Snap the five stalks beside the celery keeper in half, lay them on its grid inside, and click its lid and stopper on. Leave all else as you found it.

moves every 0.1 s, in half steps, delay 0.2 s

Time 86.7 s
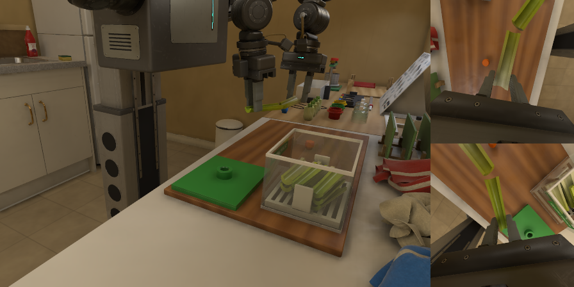C520 R529538424512599506545500411019e529442367 L562538451491599489421500562032e601445506

L500500504
R502500504 L501500505
hold
hold
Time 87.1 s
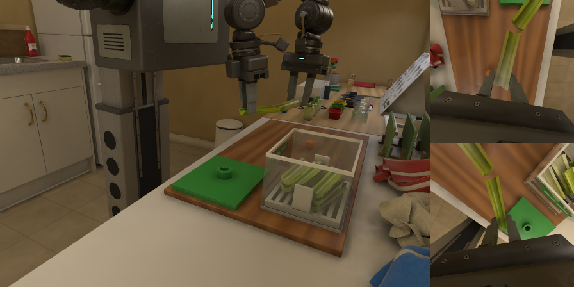C520 R526538420513599505539500408019e520442362 L561538445491599490426500567032e604445494

hold
R499498497 L499498497
R503488488500494500500 L497488494
R509478473500488500500 L496476484500498500500
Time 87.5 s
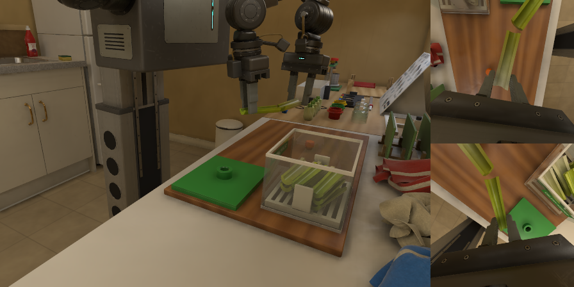C520 R526538420513599505539500408019e520442362 L561538445491599490426500567032e604445495

R518474446500478500500 L491472467
R526476420500470500500 L488476449500496500500
R528486401501466498500 L487486435500496500500
R529496392501468498500 L491496428500496500500
